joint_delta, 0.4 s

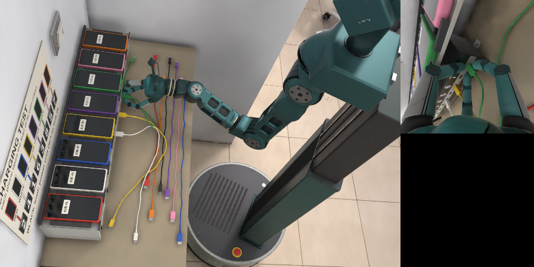R joints 4 0 104 78 -27 109, 591 68 69, 77 33 -54, -51 -19 -84, 21, tips 0 -14 149, 18 11 152, -18 10 152. Torso joints 663. Base. Camera 205 733 1228, 7 -49 -87, -89 -41 17

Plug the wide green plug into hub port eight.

R508489547441483570509t500486505i500500500m499501500 B500500500
